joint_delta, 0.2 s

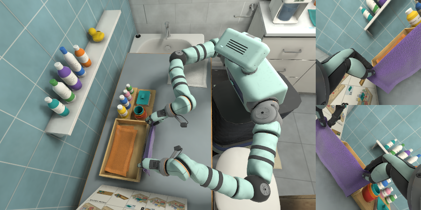R joints 123 19 -71 78 76 -113 123, 648 123 945, 40 -3 -92, 92 -6 40, 3, tips 13 34 103, 17 48 106, 3 51 104. L joints 79 78 -33 92 89 -60 33, 718 302 944, 38 -13 -92, -87 28 -40, 3, tips 12 -29 104, 14 -42 105, 4 -47 105. Torso joints 78. Base. Camera 608 458 1693, -1 -50 -86, -97 21 -11

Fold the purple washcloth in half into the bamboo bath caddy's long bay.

R501501500503501498502497t501508497i499489495m500498499 L499502501502499500501497t503485495i502512495m500502499 B500500500
